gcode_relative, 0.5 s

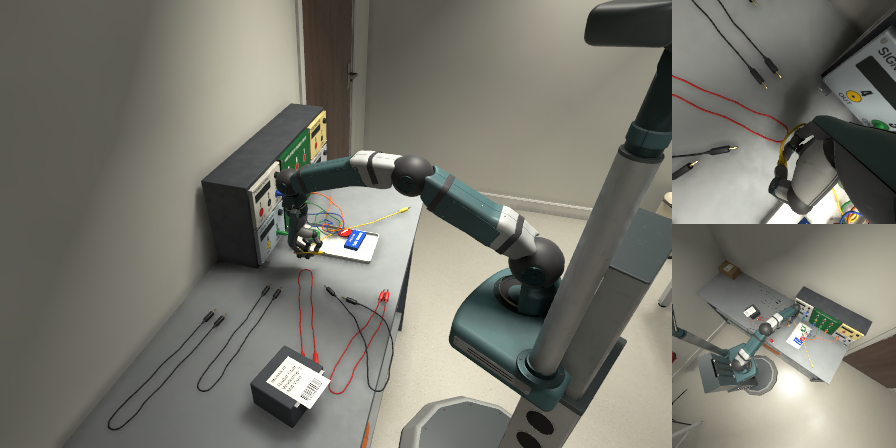R 585 207 66, -66 -38 -65, 54 38 -76, 2, tips 18 35 106, 19 57 108, 6 45 62. Base. Camera -149 820 857, 59 -56 -58, -68 -73 0

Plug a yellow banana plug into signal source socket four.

G91 G1 X22.6 Y6.7 Z-0.8 A4.2 B-9.5 C35.0 S0.0
